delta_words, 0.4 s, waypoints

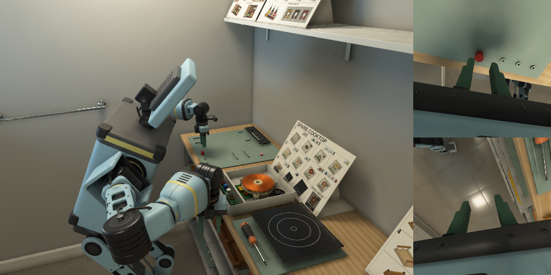R -18 704 807, -1 100 1, 100 1 1, 44. L -51 773 1604, 0 100 -1, 28 -1 -96, 28. Base. Camera 855, -2 42 91, 100 4 0

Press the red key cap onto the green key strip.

R right 1 tipaway 0 L left 1 down 12 away 5 tipaway 1 cw 1 B500500500
